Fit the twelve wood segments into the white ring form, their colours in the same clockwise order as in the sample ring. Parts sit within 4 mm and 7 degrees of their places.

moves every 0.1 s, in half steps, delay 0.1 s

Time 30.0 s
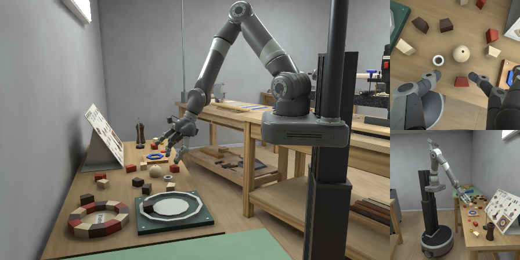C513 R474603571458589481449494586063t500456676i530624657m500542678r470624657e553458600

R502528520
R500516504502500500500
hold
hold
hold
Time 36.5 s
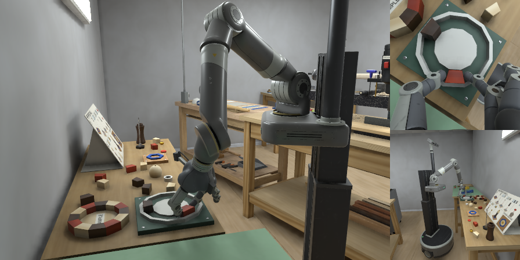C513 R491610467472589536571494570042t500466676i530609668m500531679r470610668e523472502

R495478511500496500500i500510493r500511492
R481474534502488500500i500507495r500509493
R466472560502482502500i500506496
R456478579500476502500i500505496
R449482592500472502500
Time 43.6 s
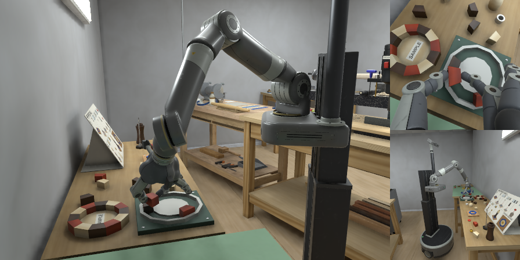C513 R465601466474584548585496553028t500473676i530613666m500524678r470614665e520479499

hold
R500500500
hold
R500502500500498500500
R500502500500492500500
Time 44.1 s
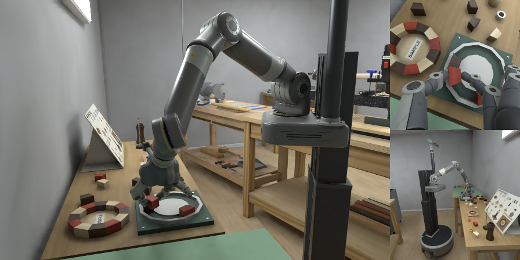C513 R465602466474584548584496554028t500473676i530613666m500524678r470614665e520479498

R500504500500486500500
R500508500500490500500
R498510502
R498512502
R498514502
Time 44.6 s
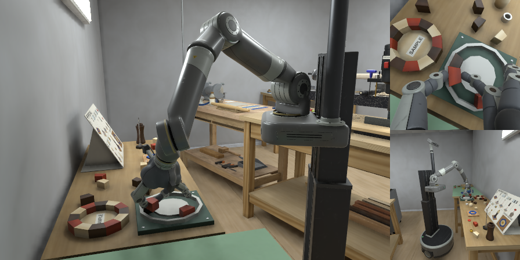C513 R465604466471584546580496559028t500473676i530613666m500524678r470614665e520479499

R498514502
R498514502
R500514502
R500516500
R500518500
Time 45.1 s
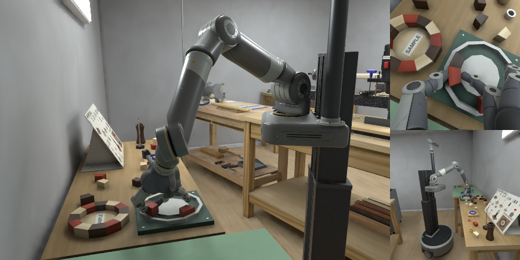C513 R464609467471584546581496559028t500473676i530613666m500524678r470614665e519482498

R500514500
R500506500
hold
R500502500
hold
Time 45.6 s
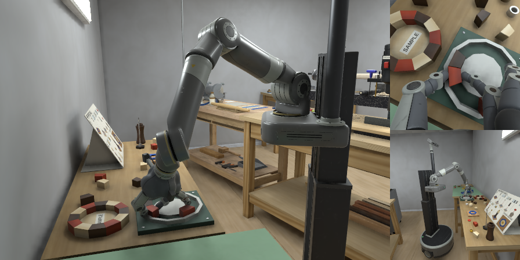C513 R464611467471584546580496559028t500473676i530613666m500524678r470614665e518484497

Rm500498500
R500500500t500501500m500499500
R500498500t500499500m500501500
Rt500497500m500502500
R500498500t500496500m500503500
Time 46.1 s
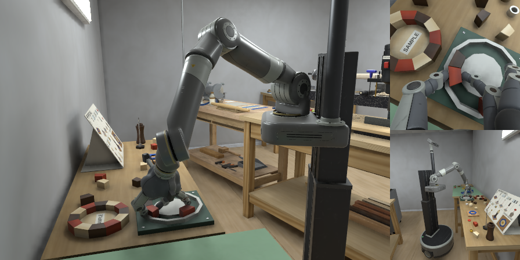C513 R464611467471584546580496559030t500472676i530613666m500525678r470614665e518484497

R500496500t500495500m500504500
R500492502t500489500i500505496m500511500r500505496
R500486504i500508493r500508494
R497478512i500509493m500508500r500509493
R492474539500504500500i500507494
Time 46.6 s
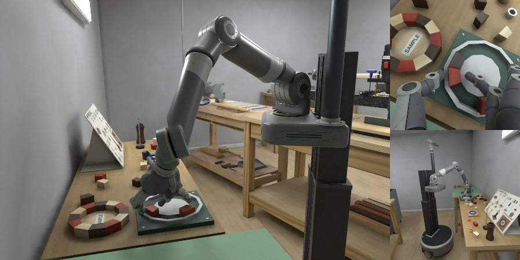C513 R464608467470584546580496559049t500463676i530618662m500535678r470619661e519482498

R485474568500508500500r500503497
R477476591498512500500i500501499r500502498
R476482603498512498500
R475488609500512498500
R475490609500514498500i500504496e488480564
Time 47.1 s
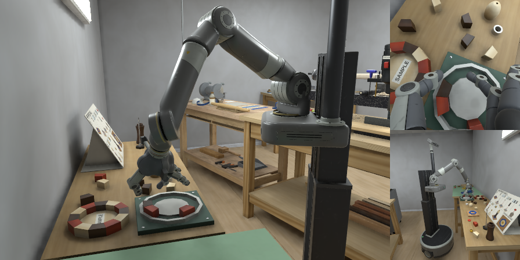C513 R459602490475584547585496552054t500460676i530622660m500537678r470624657e518473510

R475492609498514498500
R475494611498512498500
R475496609500514500500i500505496
R477498607500514500500
R475498607500512500500i500504497
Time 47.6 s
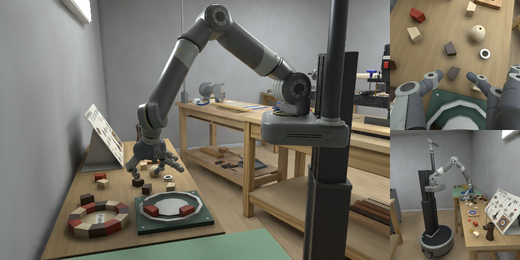C513 R452601523482585549592496540054t500460676i530624657m500537678r470624657e516468529

R473498611500512500500i500500499
R475500609498512500500
R475502609498514500500i500499500
R475502609498514500500
R475504609500512498500i500503497
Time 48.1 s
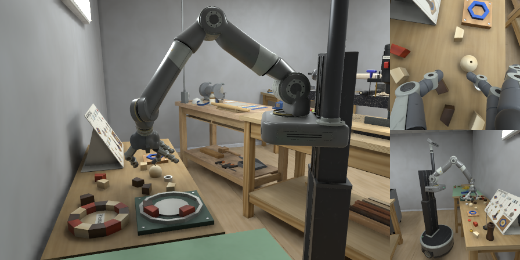C513 R445601551488586550596496529054t500460676i530620661m500537678r470624657e514468541

R477506609500512500500i500503497
R477510605498512500500i500503497
R478512595498510500500i500506495
R482516580500510500500
R489520549
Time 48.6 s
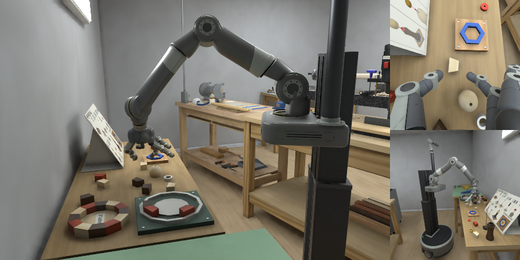C513 R439604581496587550598495517054t500460676i530622660m500537678r470624657e511474557

R494520523500502502500
R499512506
hold
R500500500
hold
R500502500t500504500m500496500
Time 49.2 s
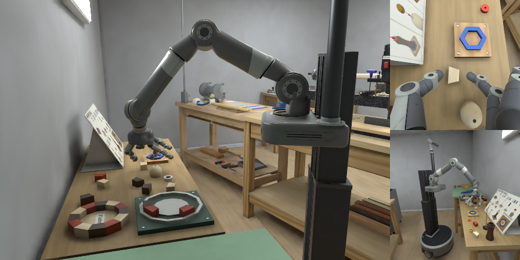C513 R438607584495587550599496516054t500460676i530625657m500537678r470624657e510476559

R500512500t500512500m500488500
R500522500m500488500
R498526500t500512500m500488500e489520507
R498526500t500503499i500499500m500496499r500499501
R500520500t500503499i500497503m500496499r500495504
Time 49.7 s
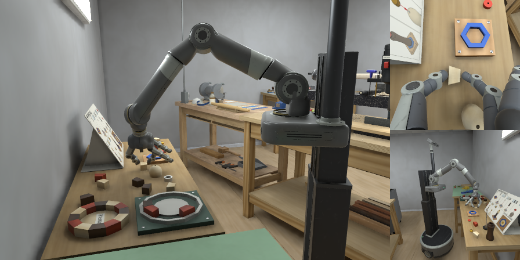C513 R438613584495587550599496516028t500473676i530624658m500524678r470624657e508480560

R500512500t500501500i500501499m500499500r500501500
R500506500t500503500i500498501m500496500r500498502
Ri500496503r500496503
Ri500494505m500496499r500493506
R500496500i500495504r500494505
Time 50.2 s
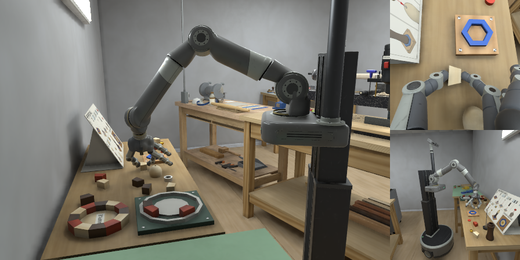C513 R438614584495587550599496516027t500473676i530620661m500524678r470619662e507482559

R498486498i500494505r500495504
R493474493
R483462472500494500500
R476456446500488500500
R486458419500482500500
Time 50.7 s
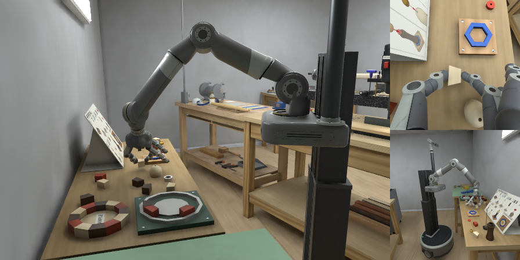C513 R434607578493587549598496521027t500473676i530614666m500523678r470614665e509478557

R498466400500476500500
R509474393500474500500
R517480392500474500500
R525486393500472500500
R529488394500472500500
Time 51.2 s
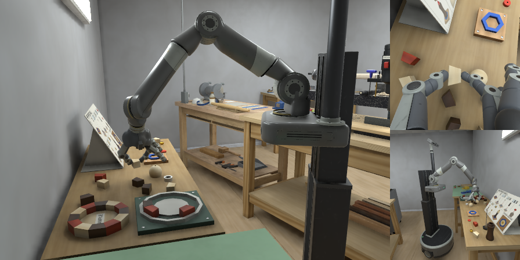C513 R437600549480587546589496545027t500473676i530614666m500523678r470614665e513469545

R531490394500472500500
R535492396500472498500
R537494396500474498500
R539494395500474500500
R542496397500472500500
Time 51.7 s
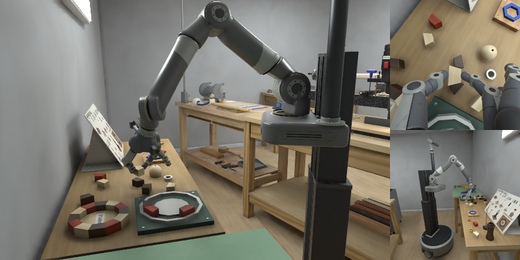C513 R446597519469586540575496567027t500473676i530614666m500523678r470614665e519464533

R544498399500472500500e513492469
R546498401500472500500
R546498401498472498500
R546500401498472498500
R548504401500472500500
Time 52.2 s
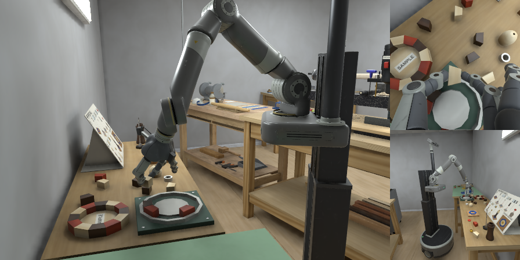C513 R458597493461587531556496583027t500473676i530614666m500523678r470614665e522462526

R550506400500472500500
R550506402500474500500
R547510415500476500500
R539514430498480500500
R526516455498486500500
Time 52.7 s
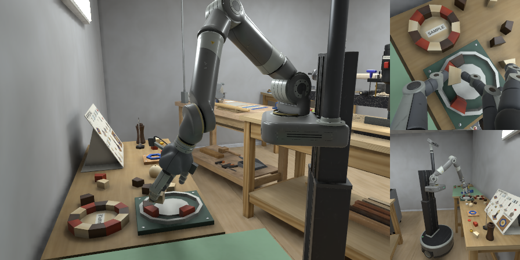C513 R471599467454586520533496594027t500473676i530614666m500523678r470614665e525463514

R514516478
R505510491500498500500
hold
R500500502
hold
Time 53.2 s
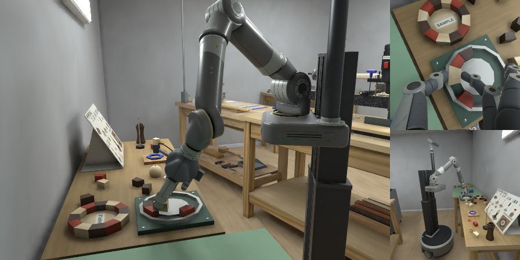C513 R474602462453586518529496596027t500473676i530614666m500523678r470614665e525465509

hold
hold
R500506500500498500500
R500512500
R500516500
R498516500e488514499
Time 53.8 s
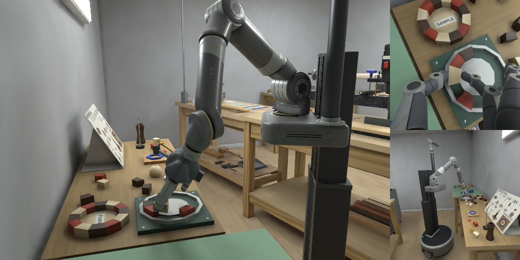C513 R473604463453586518528496596027t500473676i530614666m500523678r470614665e524467509

R498514500
R498514500
R500516500
R500516500
R498516500
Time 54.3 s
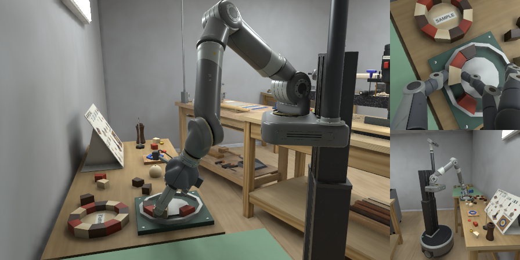C513 R473608462453586518528496596027t500473676i530614666m500523678r470614665e521470508

R500514500
R500508500
hold
hold
Rt500501500m500498500
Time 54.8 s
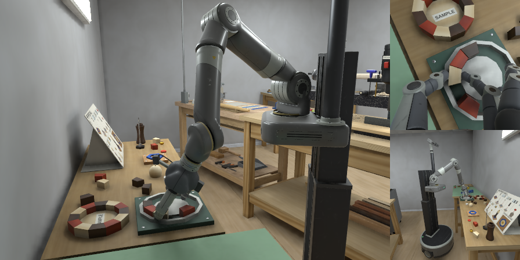C513 R473611462453586518528496596027t500474676i530614666m500524678r470614665e521471507

R500498502t500499500m500500501
Rt500498500m500502500
R500498500t500497500m500503500
R500496500t500496500m500504499
R500494500t500492500i500503498m500508500r500503498
R498486504t500489500i500507495m500511500r500506495
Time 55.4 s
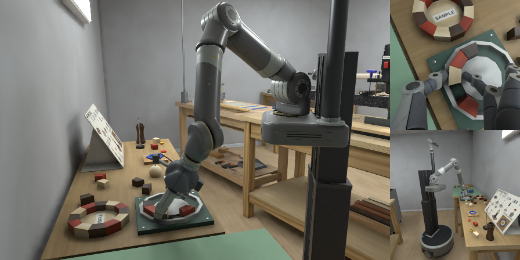C513 R473610462453586518528496596036t500469676i530615665m500528678r470615665e521471507

R491476509500502500500i500508494r500508494
R473470529500504500500i500507494r500507494
R453472551500506500500
R437478571500508500500i500503497r500503497
R426482580500510500500i500503497
